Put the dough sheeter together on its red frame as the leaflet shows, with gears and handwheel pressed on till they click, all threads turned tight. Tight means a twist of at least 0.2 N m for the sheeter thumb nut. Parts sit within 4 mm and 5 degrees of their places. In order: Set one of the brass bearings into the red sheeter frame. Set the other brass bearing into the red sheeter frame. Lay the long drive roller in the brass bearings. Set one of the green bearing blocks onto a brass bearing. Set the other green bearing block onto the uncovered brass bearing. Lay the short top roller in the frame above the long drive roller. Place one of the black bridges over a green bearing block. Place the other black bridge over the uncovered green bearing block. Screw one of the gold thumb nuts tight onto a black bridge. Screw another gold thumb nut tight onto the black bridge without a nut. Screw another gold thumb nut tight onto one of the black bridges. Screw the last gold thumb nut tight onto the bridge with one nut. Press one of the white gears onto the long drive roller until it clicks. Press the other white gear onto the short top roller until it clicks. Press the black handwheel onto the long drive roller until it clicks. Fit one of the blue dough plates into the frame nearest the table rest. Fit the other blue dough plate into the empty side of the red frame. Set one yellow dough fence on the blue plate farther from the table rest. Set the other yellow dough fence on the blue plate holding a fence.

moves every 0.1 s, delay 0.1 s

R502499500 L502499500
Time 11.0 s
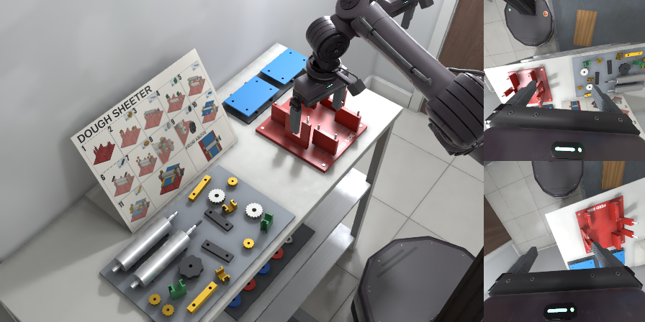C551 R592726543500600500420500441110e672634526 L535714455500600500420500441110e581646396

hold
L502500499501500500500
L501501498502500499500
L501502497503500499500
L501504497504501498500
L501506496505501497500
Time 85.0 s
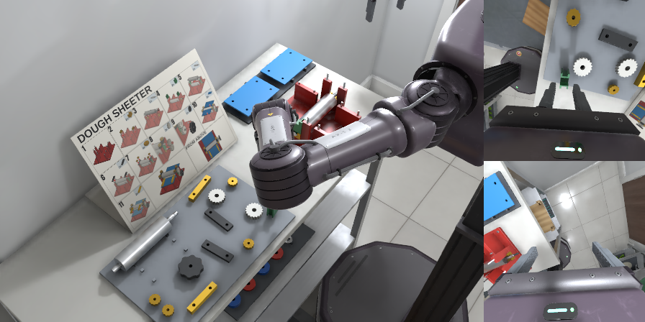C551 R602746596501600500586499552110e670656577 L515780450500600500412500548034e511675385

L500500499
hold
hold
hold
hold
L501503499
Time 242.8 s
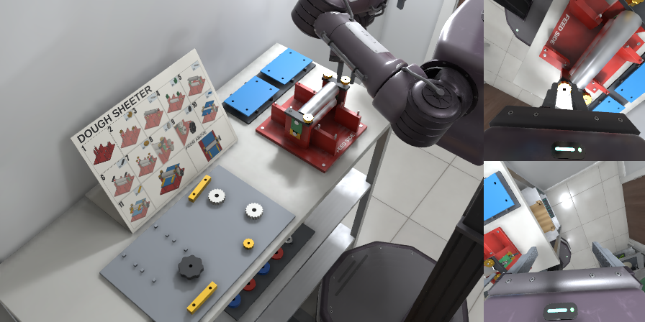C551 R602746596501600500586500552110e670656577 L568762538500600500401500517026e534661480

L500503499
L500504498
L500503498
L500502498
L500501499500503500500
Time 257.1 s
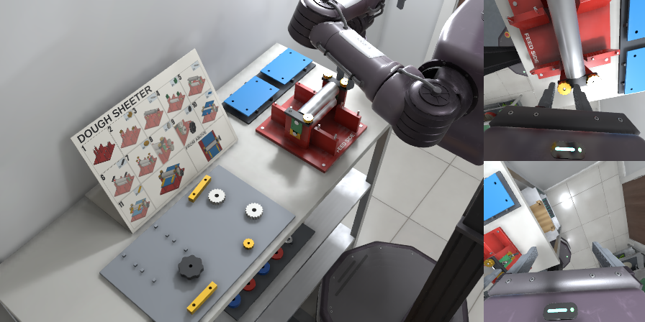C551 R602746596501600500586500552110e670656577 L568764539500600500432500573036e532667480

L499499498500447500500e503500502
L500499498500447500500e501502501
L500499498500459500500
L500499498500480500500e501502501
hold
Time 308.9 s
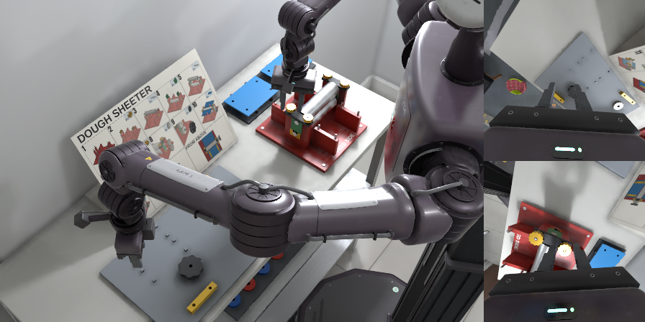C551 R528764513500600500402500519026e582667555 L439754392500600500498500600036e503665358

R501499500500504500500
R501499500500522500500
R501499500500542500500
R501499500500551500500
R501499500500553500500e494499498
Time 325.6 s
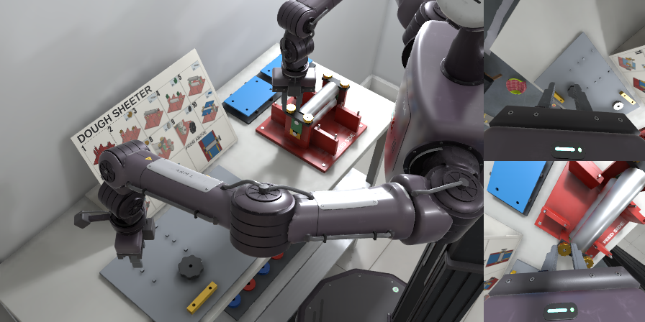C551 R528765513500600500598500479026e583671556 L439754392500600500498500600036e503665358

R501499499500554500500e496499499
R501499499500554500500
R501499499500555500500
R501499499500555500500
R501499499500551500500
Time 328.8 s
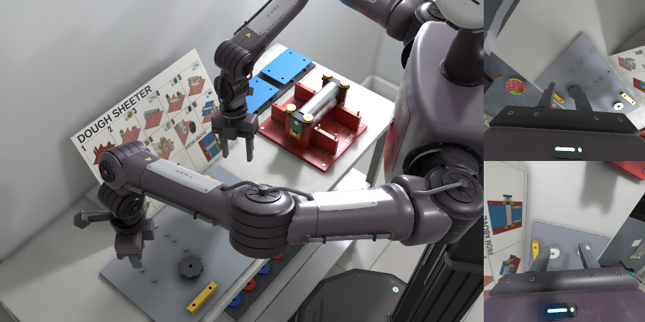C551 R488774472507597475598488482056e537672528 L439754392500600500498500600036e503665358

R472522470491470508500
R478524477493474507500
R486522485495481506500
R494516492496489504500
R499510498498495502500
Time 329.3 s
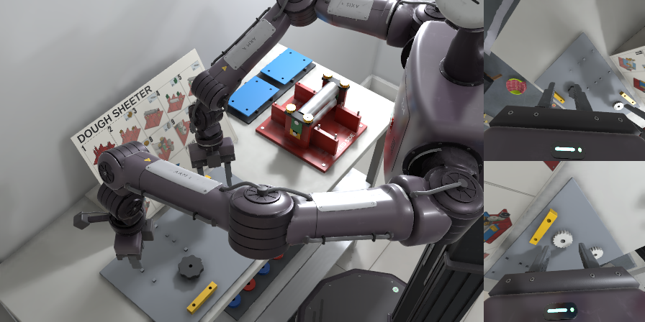C551 R477786460510594467597498525056e528680514 L439754392500600500498500600036e503665357

R501505501
R501501501500500501500
hold
hold
hold
hold
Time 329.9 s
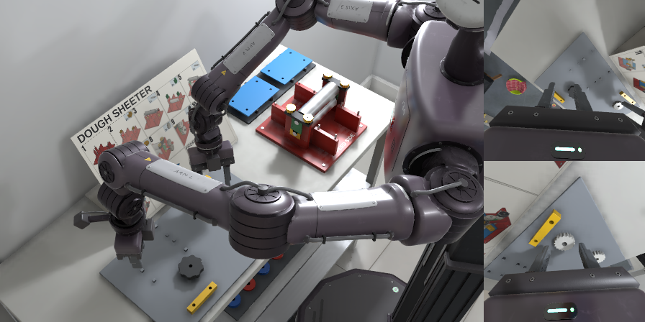C551 R477788460509594467597500526056e528681514 L439754392500600500498500600036e503665358

hold
hold
R502499502
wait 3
R502503500
R502507500
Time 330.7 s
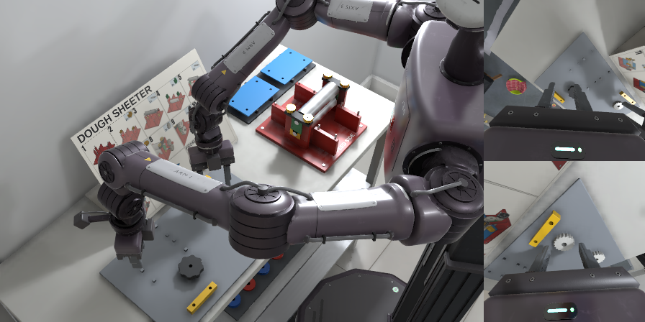C551 R477788461509594467597500526056e528681514 L439754392500600500498500600036e503665358

R502511499
R502513499
R502510500
R502505500
R502502500
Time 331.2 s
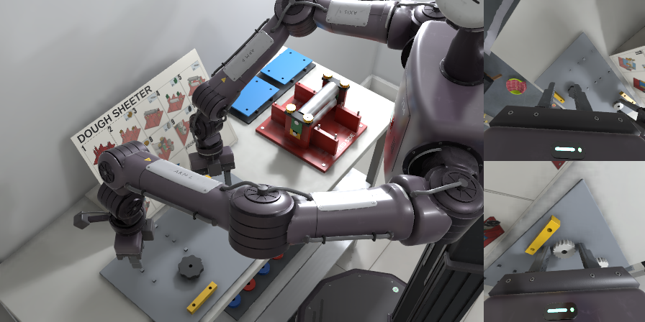C551 R477794460509594467597500526056e528684512 L439754392500600500498500600036e503665358

hold
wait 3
R501501500500501501460
R501503500500501501460
R502502500500500500460
hold
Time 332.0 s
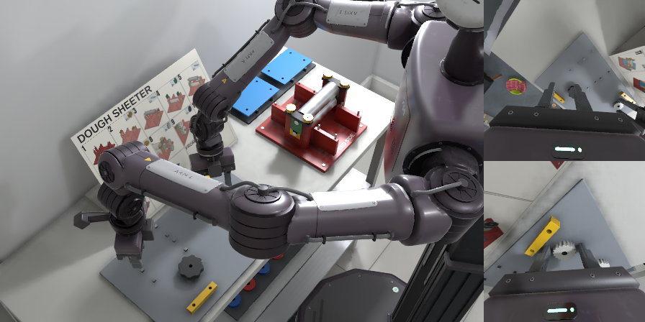C551 R477794460509594467597500525048e528685512 L439753392500600500498500600036e503665358

R501503499500500501460
R501503499500500501490
R501503500500500500490
R501503500500500500490
hold
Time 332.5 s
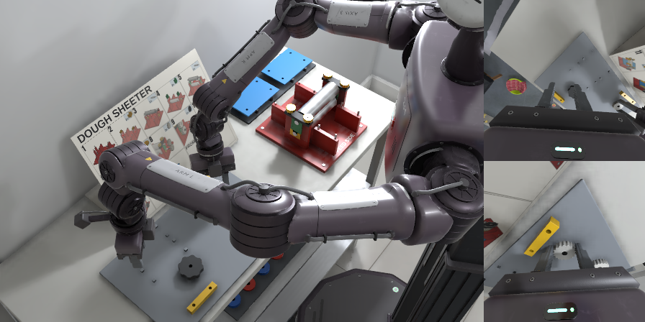C551 R477794460509594467597500525043e528685512 L439754392500600500498500600036e503665358

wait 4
R501498500
R502492500
R503481503501501501500
R507472507503501501500e503479510
R512465515504501501500e506473516
R516462522505502500500
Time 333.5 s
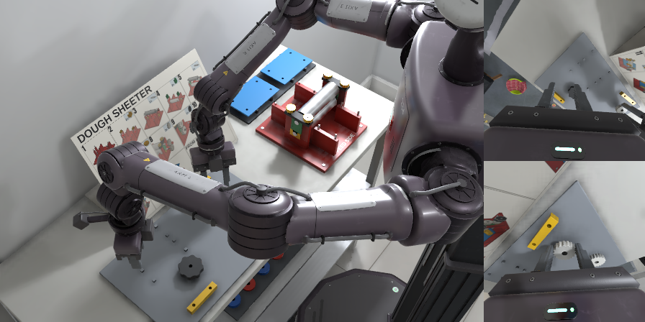C551 R479786462507595470597501524043e530676518 L439754392500600500498500600036e503665357

R520462528505502500500
R522465531506501500500
R524468533506502501500
R525471534506502501500
R526473535506502500500e525480521
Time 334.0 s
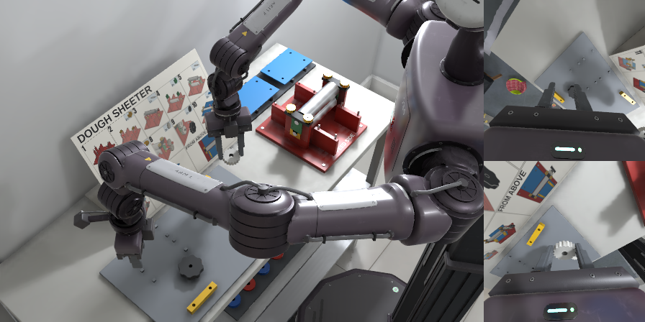C551 R490766479504598480598500520043e543663534 L439754392500600500498500600036e503665358

R526475536506502500500e527482520
R527477537506502501500e530486520
R527478539506501501500e532490519
R528480539506501500500e533493518
R528483539506502501500e534497517
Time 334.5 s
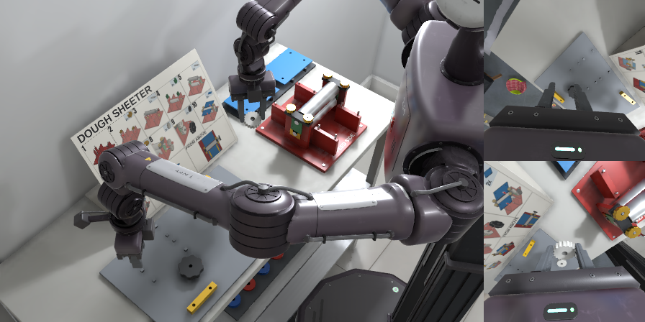C551 R503753500501600490599500517043e562656546 L439754392500600500498500600036e503665358

R527487537505502501500e533501515
R525490534505502501500e530504512
R520495527504501500500
R515498520503501500500
R510500512
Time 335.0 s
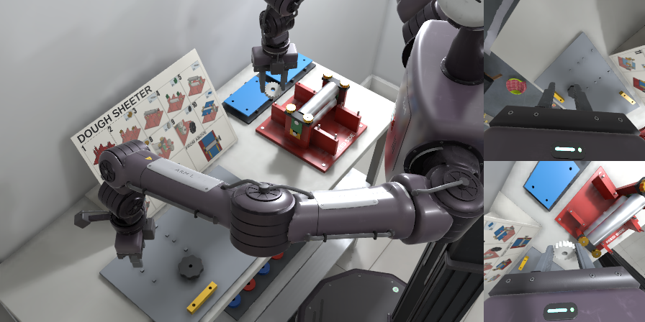C551 R516748518500600498599500514043e579658553 L439753392500600500498500600036e503665358

R505500506
R503500502501500500500
hold
R501499498
hold
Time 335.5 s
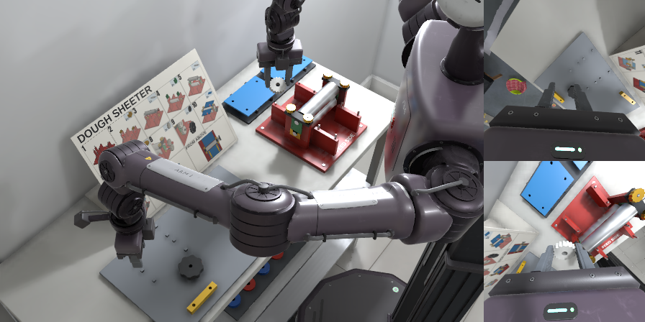C551 R518749521500600500599500514043e581659554 L439754392500600500498500600036e503665358

hold
hold
hold
R500499498
hold
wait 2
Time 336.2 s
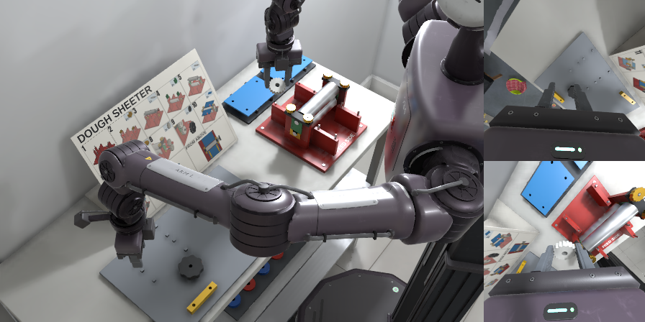C551 R517749520500600500599500514043e580659554 L439754392500600500498500600036e503665358

B500500499
B500500491
B500500475
B500499457
B499498444
B499498438
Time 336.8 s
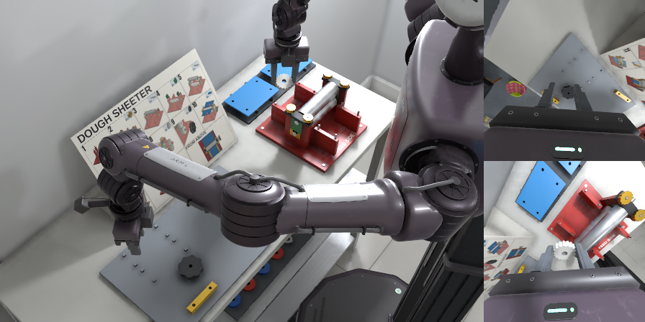C551 R527748527500600500600500505043e596659556 L437754407500600500507500600036e496665370

B499498436
R502499499 B500498439
B500499448
B499500463
B499500480
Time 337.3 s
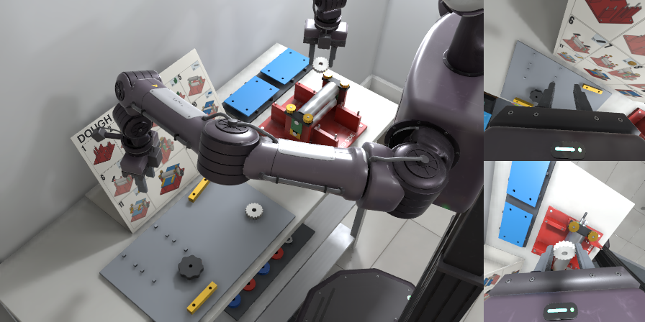C551 R553749543499600500598501482043e624659555 L439753446500600500529501596036e488665394

hold
hold
hold
hold
hold
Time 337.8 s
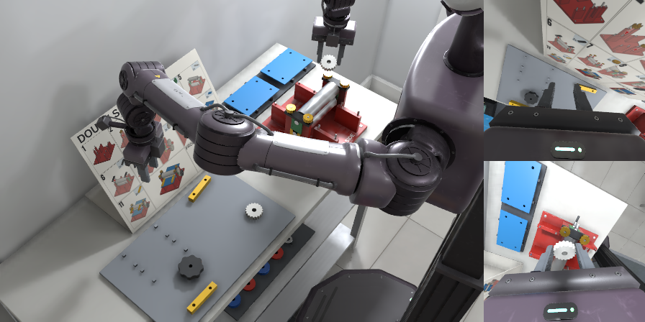C551 R555749544500600500598500481043e625659555 L439754449500600500531500595036e488665395

hold
hold
hold
R502502500499497501500
R504506501498493502500
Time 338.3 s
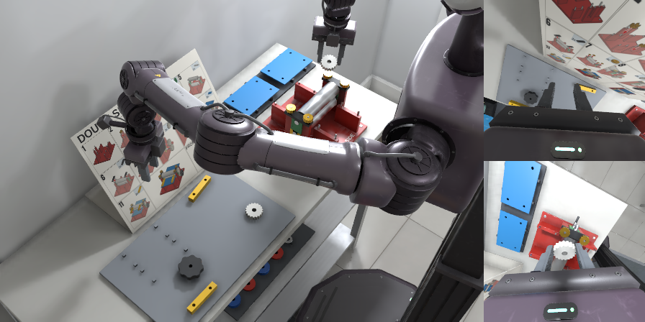C551 R555749544499600500598501481043e626660555 L439753449500600500531500595036e488665395

R507510503495484506500
R508512505493475509500
R511513506492469513500e531527494
R511514506492466516500e534528493
R512514508493464518500e529522491
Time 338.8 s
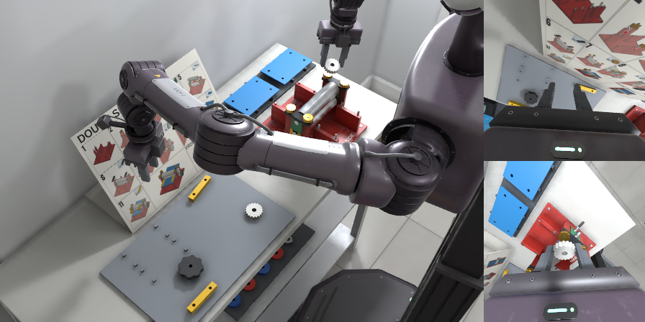C551 R559755547487598485596516522043e642672552 L439754449500600500531500595036e488665395

R512513508495464519500
R511513508496465521500
R512513508497466523500
R512512508499467525500
R512512508501469527500
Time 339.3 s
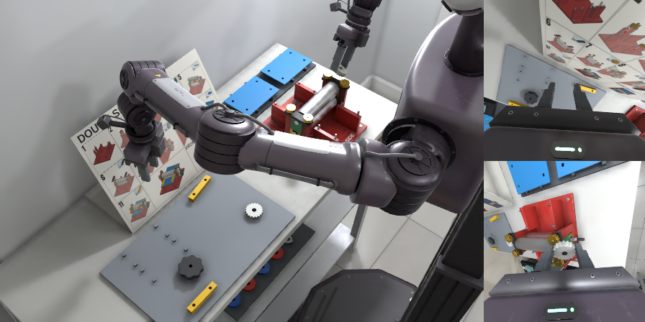C551 R565763552468586461551551570043e652678548 L439754449500600500531500595036e488665396

R512512508502470528500
R512512508503471529500
R511513507504473530500
R511514506505475532500
R510514505507477534500e479505509
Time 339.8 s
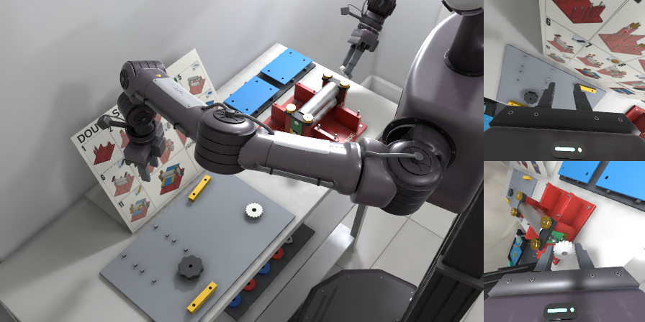C551 R571771557452566442478555581043e648677550 L439754449500600500531500595036e488665396

R508515504507479534500e477511509
R506517500508480534500e478518508
R502515496507485530500e484522504
R498511492506489525500e489522501
R496509488505492521500e491523499
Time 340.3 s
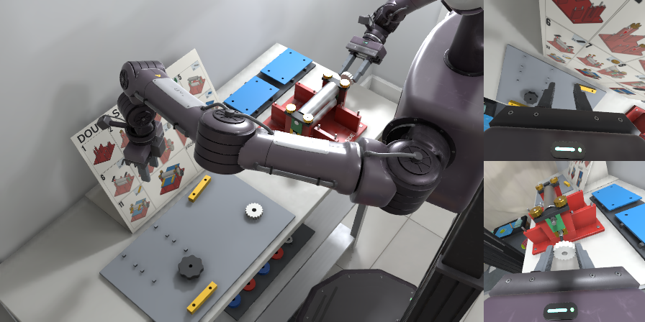C551 R574779558442542430429516568043e639686553 L439754449500600500531500595036e488665395

R494505488504495516500e495519498
R495501491
R496499495501499502500
R498499497
hold
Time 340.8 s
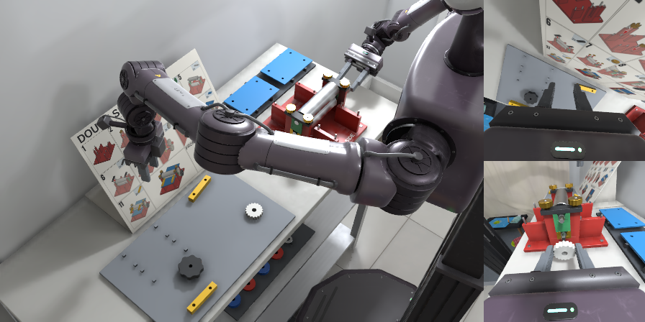C551 R571781555440534427423499563043e638690552 L439753449500600500531500595036e488665396

hold
hold
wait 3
R500497498
R500497497500501499500
R499497496
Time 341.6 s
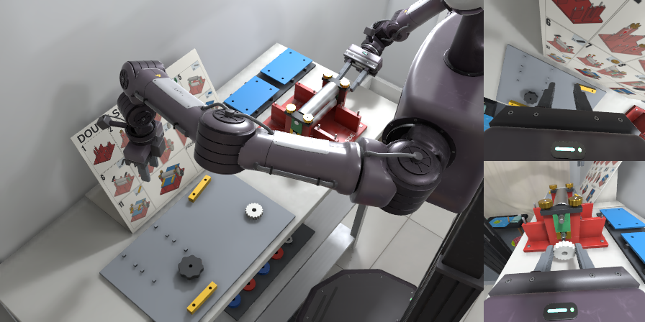C551 R571781554440534427423500564043e638689552 L439754449500600500531500595036e488665395

R498498495
R496499493
R495499492
R494499491
R494499491
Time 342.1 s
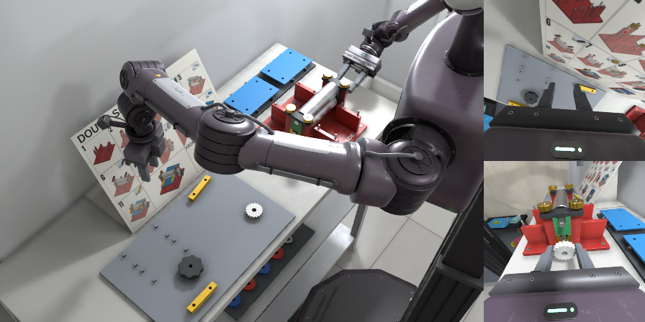C551 R569781552440534428423500564043e638688552 L439754449500600500531500595036e488665396

R495499492
R496498493
R496498494
R497499495
R499499496
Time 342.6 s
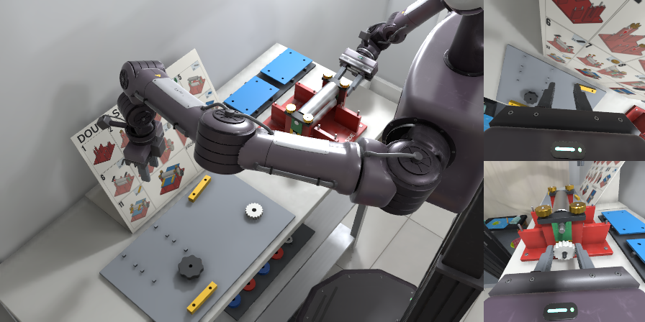C551 R566781548440534428423500564043e638688552 L439754449500600500531500595036e488665396

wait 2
R500499499
hold
R498499496
R496499493
R494499491
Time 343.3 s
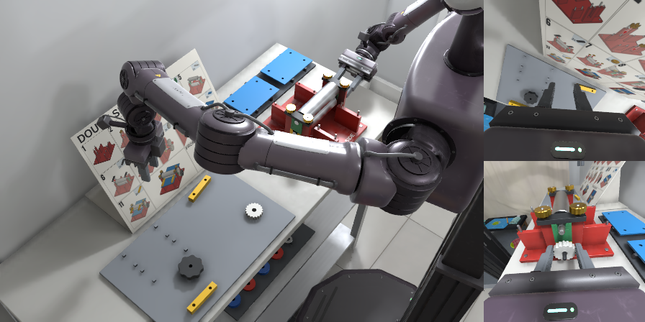C551 R565781547440534428423500564043e638688552 L439753449500600500531500595036e488665396

R494499491
R493498490
R491498487
R489498485
R488498484
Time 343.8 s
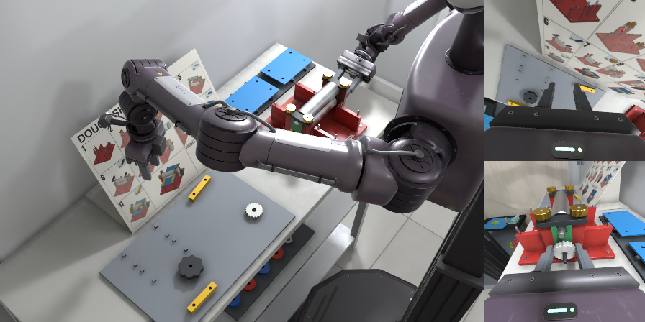C551 R565781546440535429424500565043e639687553 L440753450499600500531501595036e488665396

hold
R489498484
hold
hold
R491499487
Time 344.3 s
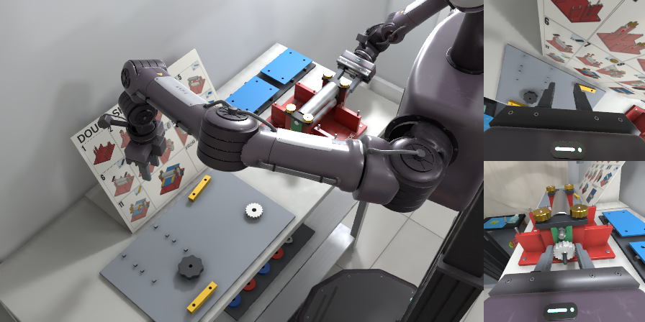C551 R564781546440536429424500565043e639686553 L439753449500600500531500595036e488665396

R494499491
R498499495
R501499499
R502499501
R504499502
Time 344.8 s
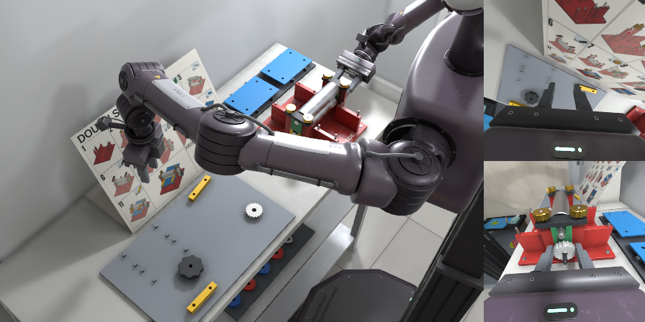C551 R564781546440535428423500564043e638687552 L438754448500600500531500595036e488665395

R504499502
hold
hold
hold
R502499500500500500513
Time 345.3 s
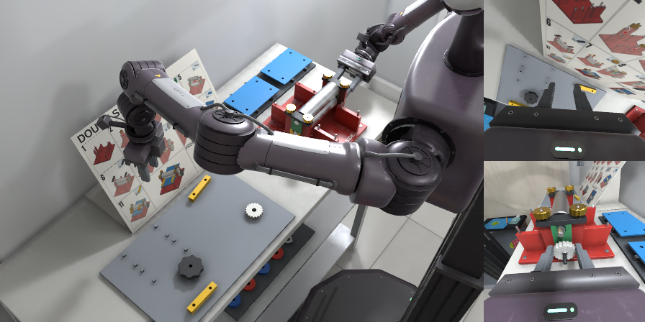C551 R565781547440534428423500564043e638688552 L439754449500600500531500595036e488665395

hold
hold
hold
hold
hold
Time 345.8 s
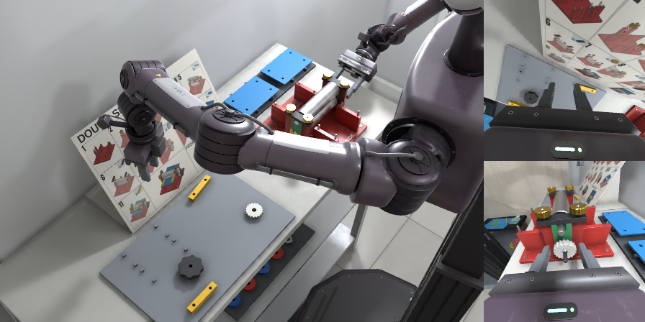C551 R566781548440534428423500564056e638688552 L439753449500600500531500595036e488665396

R501499499
R503499502
R507497506
R511488510499500498500
R512478512499501495500
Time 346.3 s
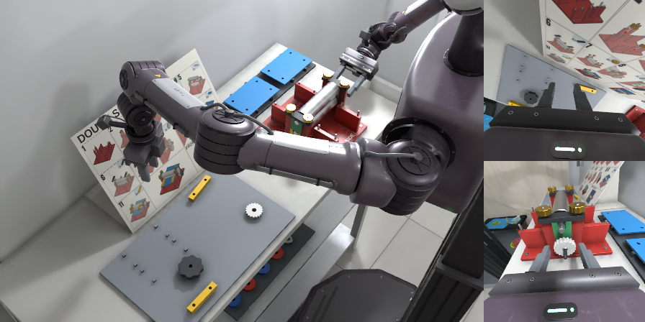C551 R568779551440535428423502564056e639686552 L439754449500600500531500595036e488665396

R508472508499502491500
R505470503498502488500
R503468498497502487500
R497466488497503484500
R489464477497504481500
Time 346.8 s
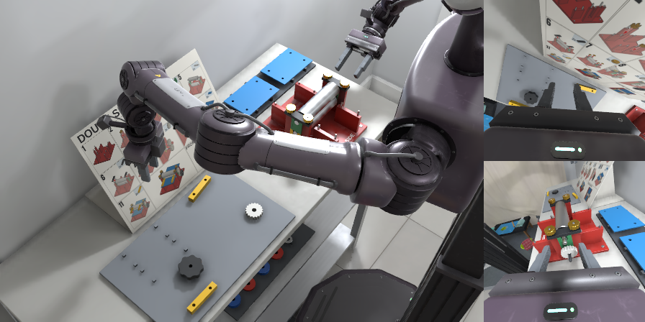C551 R570763552445545429430521568056e648677550 L439754449500600500531500595036e488665396

R483469467497504480500
R479476462497505479500
R475482460498506479500
R473487459498507480500
R473491458498508481500
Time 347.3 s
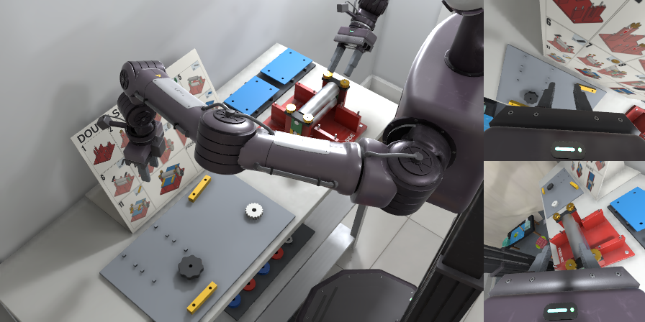C551 R558751532458561432451548573056e652677548 L439753449500600500531500595036e488665396

R473494458499508481500
R473496458500509481500
R473498458500510481500
R473499458501510481500
R473501458502510481500
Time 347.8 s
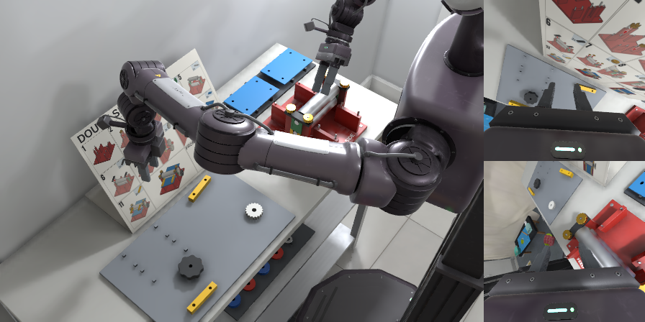C551 R543750509472574438484560578056e635674554 L439754449500600500531500595036e488665396

R473503459502511482500
R473504459502512482500
R473506459503512482500
R473508459504512483500
R474510459504513483500
